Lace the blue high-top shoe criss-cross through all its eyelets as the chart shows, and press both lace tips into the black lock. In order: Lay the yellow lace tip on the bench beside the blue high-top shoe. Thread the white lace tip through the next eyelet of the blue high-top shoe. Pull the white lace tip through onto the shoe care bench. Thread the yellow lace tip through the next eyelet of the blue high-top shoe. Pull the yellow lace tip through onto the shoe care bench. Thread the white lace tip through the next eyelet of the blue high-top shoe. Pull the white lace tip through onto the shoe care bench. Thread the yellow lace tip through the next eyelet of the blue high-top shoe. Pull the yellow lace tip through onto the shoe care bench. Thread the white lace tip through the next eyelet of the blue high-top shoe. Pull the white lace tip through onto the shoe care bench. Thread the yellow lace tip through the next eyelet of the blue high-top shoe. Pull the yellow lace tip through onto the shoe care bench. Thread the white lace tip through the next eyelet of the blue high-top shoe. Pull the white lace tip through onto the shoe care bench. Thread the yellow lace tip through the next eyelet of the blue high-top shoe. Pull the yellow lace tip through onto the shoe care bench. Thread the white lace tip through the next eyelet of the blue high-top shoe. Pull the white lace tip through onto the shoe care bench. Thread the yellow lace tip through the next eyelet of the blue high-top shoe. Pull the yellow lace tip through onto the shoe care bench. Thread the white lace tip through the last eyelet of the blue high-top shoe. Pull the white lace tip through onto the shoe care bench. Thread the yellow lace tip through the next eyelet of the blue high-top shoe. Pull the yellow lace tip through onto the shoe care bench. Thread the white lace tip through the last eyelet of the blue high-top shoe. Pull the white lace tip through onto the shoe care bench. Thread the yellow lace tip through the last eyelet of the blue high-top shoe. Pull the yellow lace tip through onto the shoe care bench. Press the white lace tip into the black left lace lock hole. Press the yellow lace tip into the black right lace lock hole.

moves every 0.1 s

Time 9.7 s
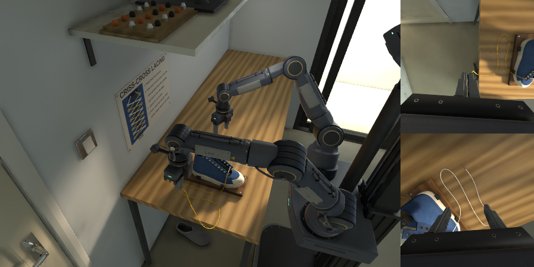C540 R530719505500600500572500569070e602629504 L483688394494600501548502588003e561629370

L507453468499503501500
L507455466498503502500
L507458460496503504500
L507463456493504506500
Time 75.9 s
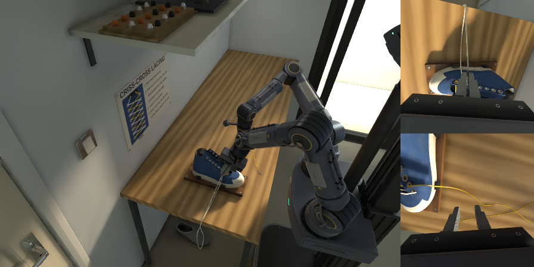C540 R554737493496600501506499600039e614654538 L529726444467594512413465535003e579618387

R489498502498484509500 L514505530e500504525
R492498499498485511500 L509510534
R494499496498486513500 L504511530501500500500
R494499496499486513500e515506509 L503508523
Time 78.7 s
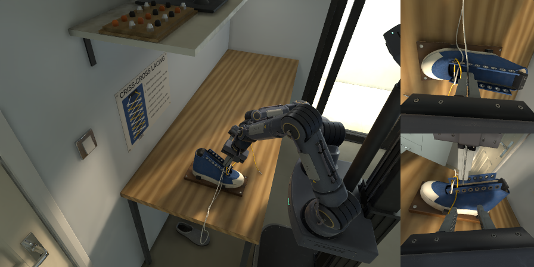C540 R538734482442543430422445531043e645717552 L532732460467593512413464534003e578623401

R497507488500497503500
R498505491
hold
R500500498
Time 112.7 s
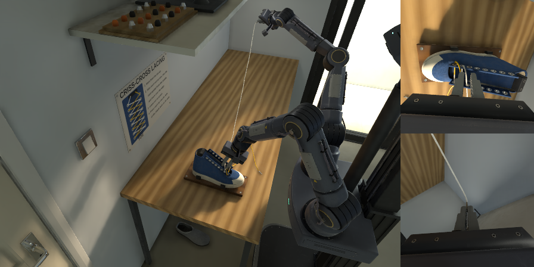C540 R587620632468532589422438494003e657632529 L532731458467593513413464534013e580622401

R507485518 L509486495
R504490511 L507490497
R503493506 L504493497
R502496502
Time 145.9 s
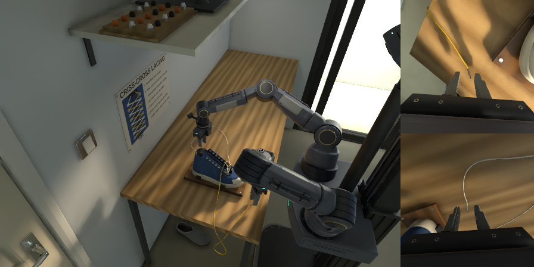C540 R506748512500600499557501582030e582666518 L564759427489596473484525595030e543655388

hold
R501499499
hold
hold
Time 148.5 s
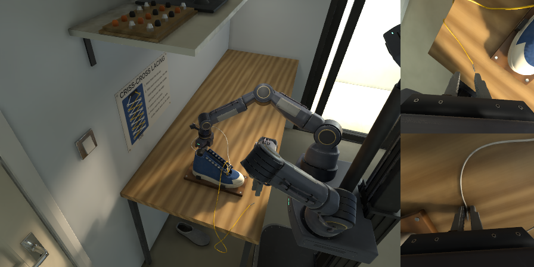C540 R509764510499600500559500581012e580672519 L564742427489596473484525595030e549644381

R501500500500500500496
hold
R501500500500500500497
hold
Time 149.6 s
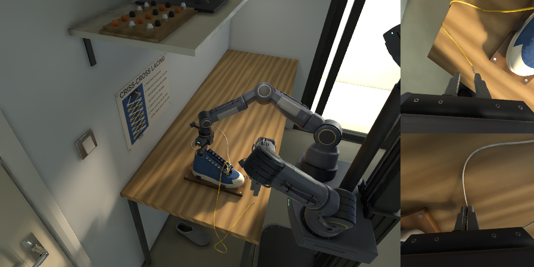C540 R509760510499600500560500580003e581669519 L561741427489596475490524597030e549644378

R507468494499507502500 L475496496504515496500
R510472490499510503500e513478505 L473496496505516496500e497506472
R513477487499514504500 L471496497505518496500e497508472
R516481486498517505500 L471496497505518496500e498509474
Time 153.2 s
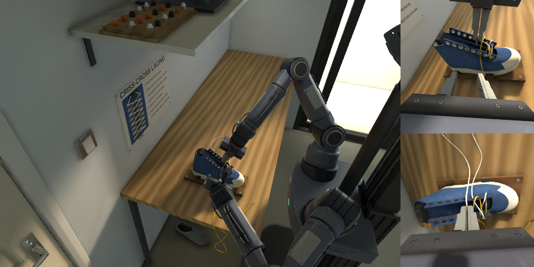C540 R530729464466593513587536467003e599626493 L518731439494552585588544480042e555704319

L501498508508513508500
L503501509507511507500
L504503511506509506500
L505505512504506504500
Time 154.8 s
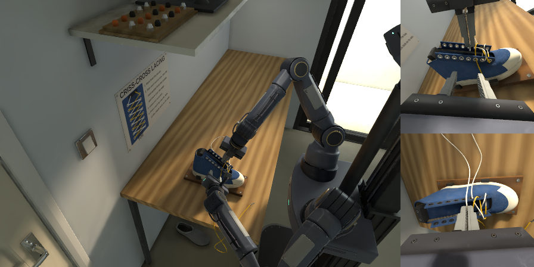C540 R531729464466593513587536467003e600626493 L520734446505541591577556470042e555719325

R501499501
hold
R500500501 L501499501500500500494
R500501501
R499503501
R497504502
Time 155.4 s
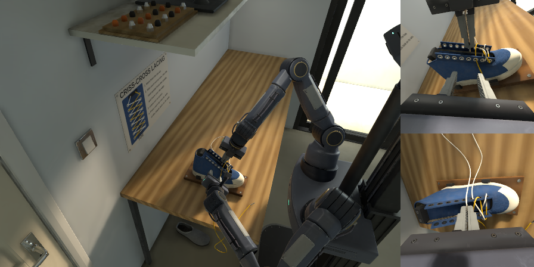C540 R530730464466593513587536467003e599626493 L520734446505541591577556470037e555719325

R496506502 L502500500500500500494
R496507502
R497506501 L501499500500500500494
R498503501
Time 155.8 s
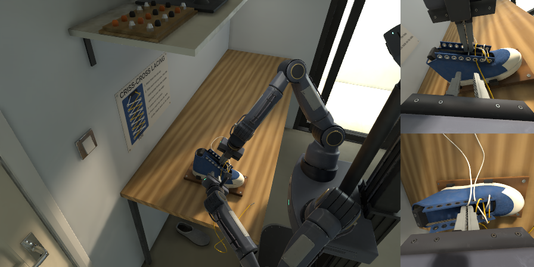C540 R528733465467593513587536467003e597628493 L520734446505541591577556470025e555719325

R499501501 L502499503500500501494
L504500506
R500500500 L506499511500500500494
R500500498 L508499516
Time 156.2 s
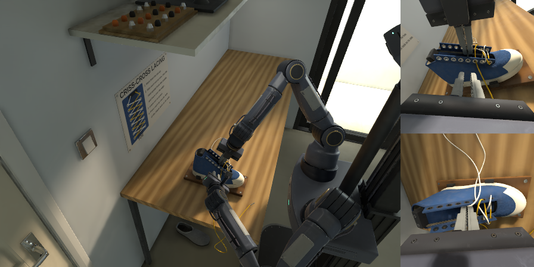C540 R528733465466593513587536467003e596628493 L521734448505541591577556470013e554719326

R500500496 L508499518e491498511
R500499494 L507499516e492499510
R499499493 L506499512e494498507
R498499493 L504499508e495498507
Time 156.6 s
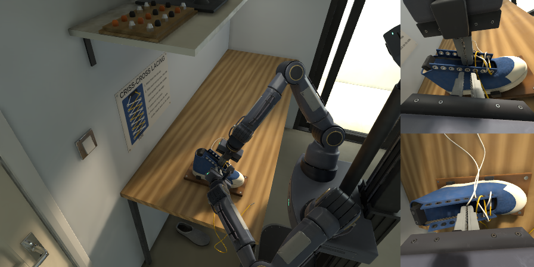C540 R527733463466593513587536466003e595629492 L523734454505541591577556470013e551718329

R498499494 L503499505e497499504
R499499495 Le499500502
hold
hold
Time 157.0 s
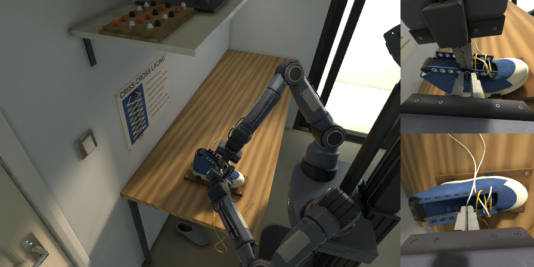C540 R526733461466593513587536467003e594629491 L524734455505541591577556470013e550717330

hold
L501499501499500500496
hold
L501499500500500500496
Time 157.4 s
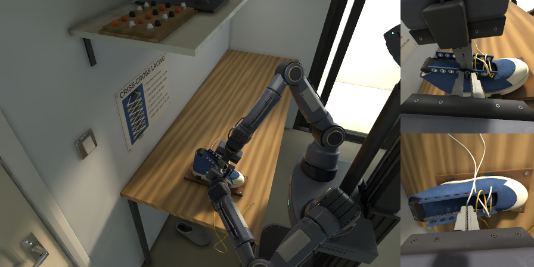C540 R526733461466593513587536467003e594629491 L524734456505542591577556470010e550716330

L501500500500500500497
L501499500500500500497
hold
hold
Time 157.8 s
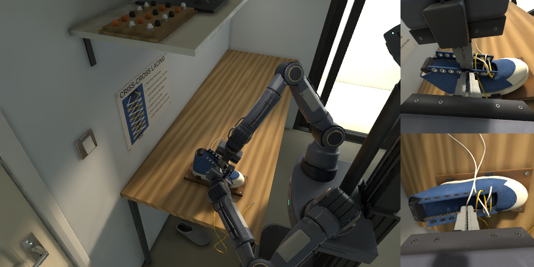C540 R526733461466593513587536467003e594629491 L524734455505542591577556470003e550717330

L501500500500500500497
hold
hold
L502500500500500500504
hold
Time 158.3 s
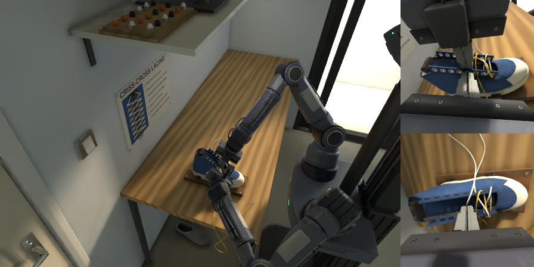C540 R526733461467593513587536467003e594629491 L524734455505542591577556470002e550717330

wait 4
R501499500500500500510
hold
L501499500
hold
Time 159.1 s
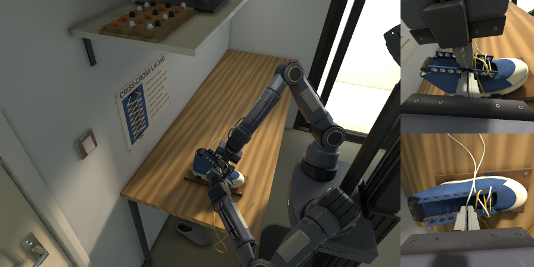C540 R526733461467593513587536467011e594629491 L524734455505542591577556470002e550717330

hold
hold
R502499502 L500499500
R503498504 L500499497
R505497507 L498499493
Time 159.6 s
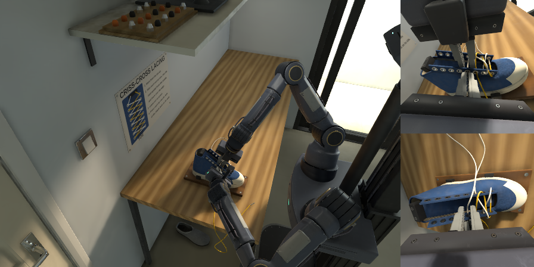C540 R526733462467593513587536467013e594629491 L523734454505542591577556470002e550717330

R507497510 L496498487
R507497511e507498509 L493495481497499501500e506496490
R506497509e505499508 L491489475494498501500
R504498505e503500505 L488482470491496501500
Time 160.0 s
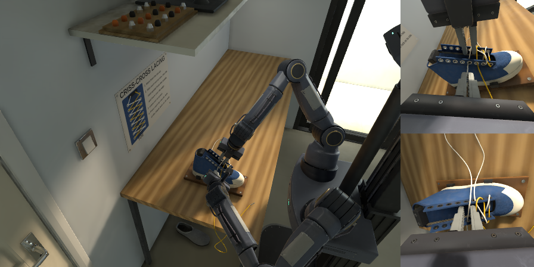C540 R529732465467593513587536467013e597628494 L520731446503546589578555469002e552715325

R503498503 L484473464488495501500
L483469461485494501500
L482466460483494501500
L482465460483493501500e507447491
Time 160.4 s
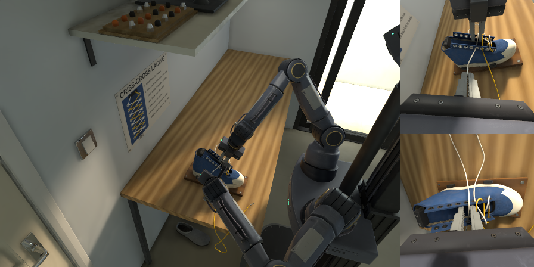C540 R529732466467593513587536467013e598627494 L512718430495564577580549464002e554694318

L482465460483493501500
L482465459483493501500
L481464458483493501500
L482465460483493501500e508459506
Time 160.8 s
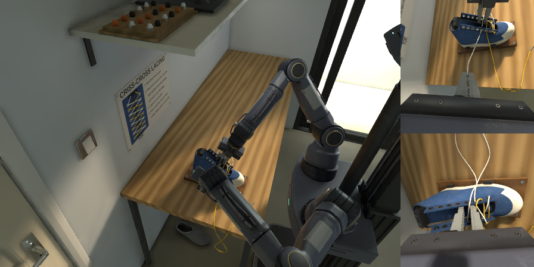C540 R529732466467593513587536467013e598627494 L504704413487580559583541462002e558673317

L482464459483493501500
L483464459483493501500
L482463457483493501500
L482463457483493501500e504469516
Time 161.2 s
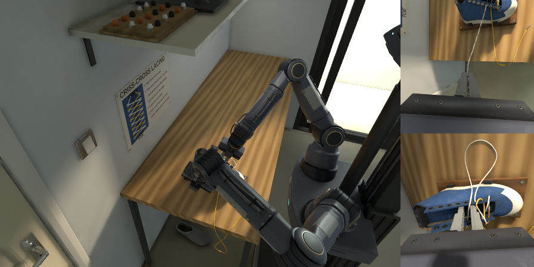C540 R529732466467593513587536467013e598628494 L496689395481591537586534461002e562658321

L483465459483493501500e501474518
L483464459482493501500e500475521
L483463458482493502500e498477523
L482463457483494503500
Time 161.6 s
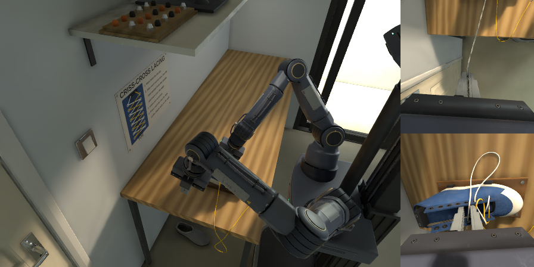C540 R529732466467593513587536467013e598628494 L489674378477597512589526463002e563647329

L483466458485495505500
L483468458486495509500
L483468457487496513500
L483470459489498516500e513491495
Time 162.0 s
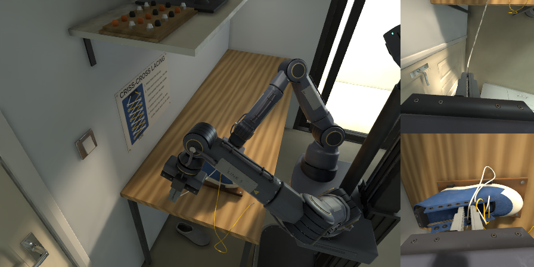C540 R529732466467593513587536467013e598628494 L481661360464593493587531463002e565640333

L484471460490499517500
L484471461491499517500
L484471462491499517500
L485471461491499517500
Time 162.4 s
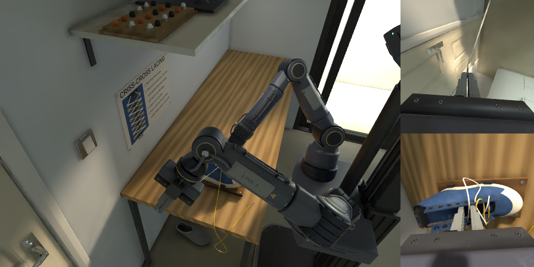C540 R529732466467593513587536467013e598628494 L474650344443580481579546459002e572637330

L485470460490499518500e514497489
L485469459490499518500
L485469461491499518500
R502499500 L486469462491499517500
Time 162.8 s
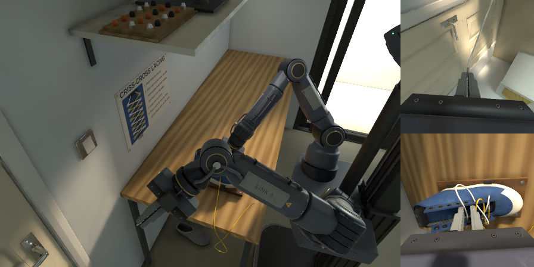C540 R529732466467593513587536467013e598627494 L467637327426561471566559453002e578636326

R503496500 L486469464492499516500
R505492499 L487471464493499513500e499506495
R508488498 L488474467495499510500e492508497
R510485497 L490478473497500506500e487508502
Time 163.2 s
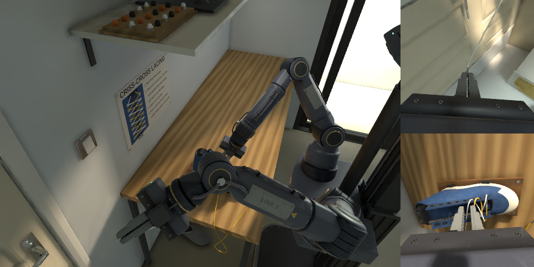C540 R531728465467593513587536467013e600626494 L461627313418545466557565449002e578637324

R511484497 L491481478e484506507
R510487498 L494486484e484505508
R507491499 L497491490e488503507
R504495499 L499495495
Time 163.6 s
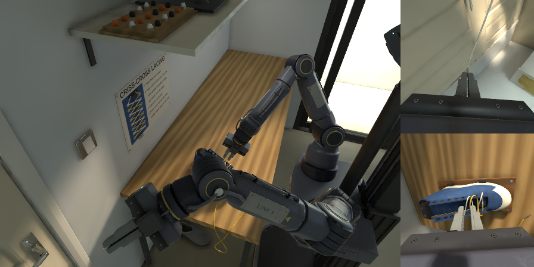C540 R534724464467593513587536467013e604623495 L458622307417544466556565448002e573639327

hold
R501498500
hold
hold
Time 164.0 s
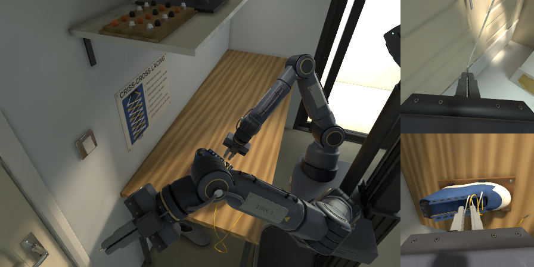C540 R534723464467593513587536467013e605623495 L458622307417544466556565448002e572639327

hold
hold
L502497502
hold
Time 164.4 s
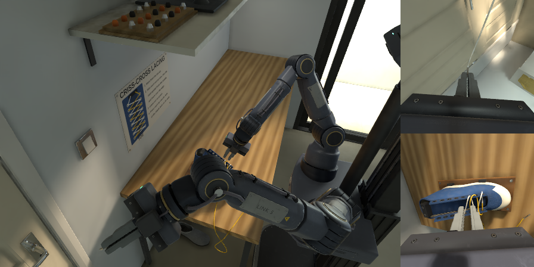C540 R534723464467593513587536467013e605623495 L458622307417544466556565448002e572639327

hold
hold
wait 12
R502499502500498500500 L503501504501499500500
R502498503500496500500 L504504508502498498500
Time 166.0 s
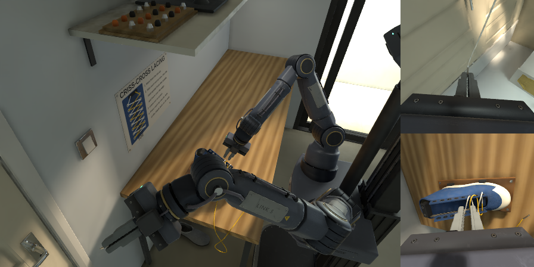C540 R534723464467593513588536468013e605623495 L458622308417545466556565449002e572639327

R502498506501492499500 L505509516505498496500
R503498508502488498500 L506514524508497494500
R503497510502484497500 L507520532510496492500
R504496511502482496500 L508523538512495490500
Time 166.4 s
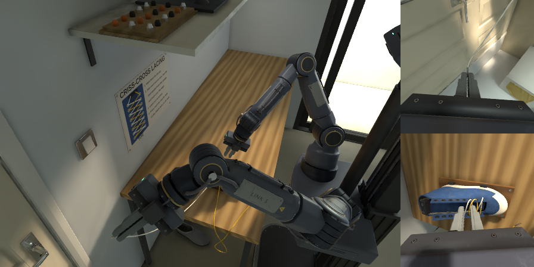C540 R535722467468594509593533486013e607623499 L460629318424556468565565459002e571638329

R504495511502481496500 L508526541514494488500e484503514
R504496511502481496500 L508528543514494488500e482505514
R503496511502481496500 L509527542514495488500
R504496512502481496500 L510527543514495488500
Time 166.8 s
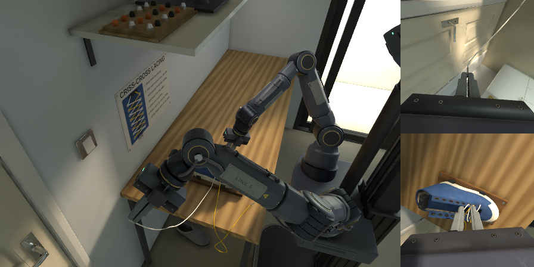C540 R536721471472596504595528512013e609624505 L463640335437574475578559478002e566639335

R505496512502481497500 L510526544515494488500
R505496512502481497500 L509527545515494488500
R504496512503481496500 L509527545514494488500
R504496511503481496500e501507514 L509526543514494488500e482511515
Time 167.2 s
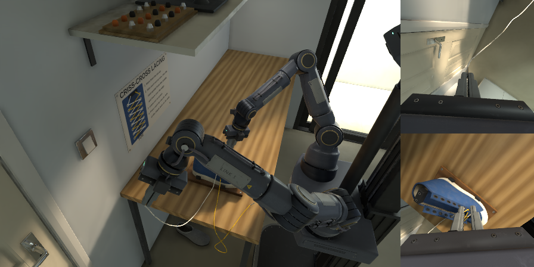C540 R537719476476597500590522539013e612625509 L466652353453587486588547496002e560641341

R504497511502481496500 L509526542513493489500e482513513
R505497512502481496500 L507527541513492490500
R504496512502481496500 L506527541511490491500
R504496512503481496500 L504527539510487492500
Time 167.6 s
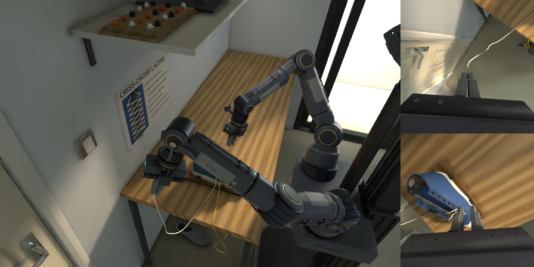C540 R539718481482598497577516562013e613628515 L469663370466594496593534515002e553645346

R504496512503481496500 L502528538509485494500
R505496512502481496500 L500529536507484495500
R505496511502481496500 L499528533506484495500
R504496512502481497500 L499528534506483495500e485516518
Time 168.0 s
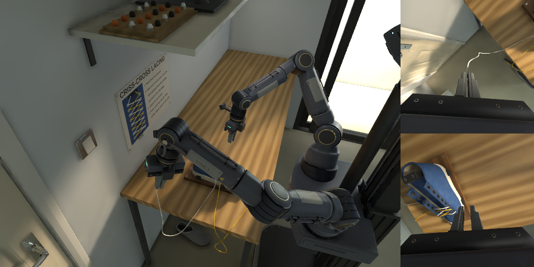C540 R540717486489599496558509581013e614630518 L468675384475597499589524539002e548650352

R504496511502481497500 L499527533506483495500e486517518
R505496512503481496500 L499528534506483496500e487516518
R505496512503481496500 L497529534507483497500e487516518
R504496512502482496500 L494530534507483498500
